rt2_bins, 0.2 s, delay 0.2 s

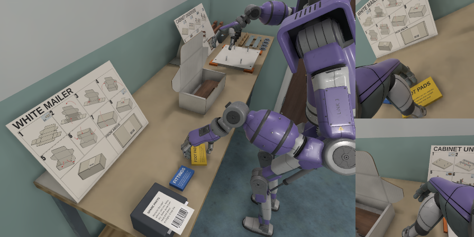R 448 -243 971, 0 57 -82, 100 -1 0, 73, tips 15 3 124, 21 91 125, 4 91 125, -13 91 122. L 328 376 824, 3 -6 -100, -91 -43 0, 58, tips 15 -9 125, 21 -81 125, 4 -83 126, -12 -84 122. Base. Camera 139 931 1455, 34 -70 -63, -90 -43 -1

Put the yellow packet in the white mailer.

0 128 128 128 128 128 128 62 128 128 128 128 128 128 128 128 128 128 128 128 128 128 128 128 128 128 158 128 130 128 128 127 128 128 127 128 128 127 128 128 128 128
